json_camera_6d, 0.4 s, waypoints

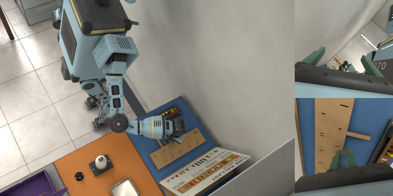R 137 245 1707, -12 45 88, -84 -52 15, 19. L -107 -473 1845, 76 29 -59, -64 12 -76, 110. Base. Camera 2464, 13 -45 -88
{"right": {"position": [0.137, 0.245, 1.707], "rotation": [-0.532, 0.721, -0.445, -0.838, -0.524, 0.152], "gripper": 0.019}, "left": {"position": [-0.107, -0.473, 1.845], "rotation": [0.150, -0.951, -0.270, -0.637, 0.116, -0.762], "gripper": 0.110}, "base": [0.000, 0.000, 0.000]}

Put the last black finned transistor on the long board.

{"right": {"position": [0.116, 0.207, 1.717], "rotation": [0.180, 0.889, -0.422, -0.975, 0.105, -0.194], "gripper": 0.000}, "left": {"position": [-0.107, -0.473, 1.844], "rotation": [0.150, -0.951, -0.270, -0.636, 0.116, -0.763], "gripper": 0.110}, "base": [0.000, 0.000, 0.000]}
